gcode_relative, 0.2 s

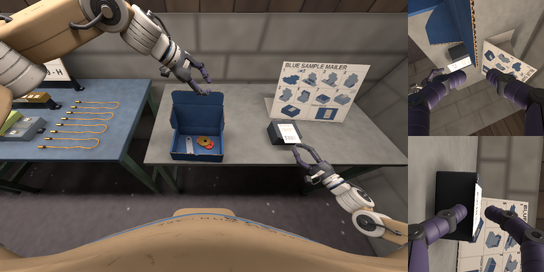R 396 -419 882, 92 36 -13, 13 2 99, 19, tips 0 -18 146, 0 17 147. L 507 -15 1130, 25 -63 -73, 93 -6 37, 22, tips 0 20 146, 0 -19 146. Base. Head 0 54. Camera 90 -3 1411, 58 0 -81, 0 -100 0

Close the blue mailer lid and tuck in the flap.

T1 G91 G1 X-0.3 Y-1.6 Z0.0 A0.6 B0.2 C-0.5 S19.5
T2 G91 G1 X0.0 Y0.0 Z0.0 A0.0 B0.0 C0.0 S22.3
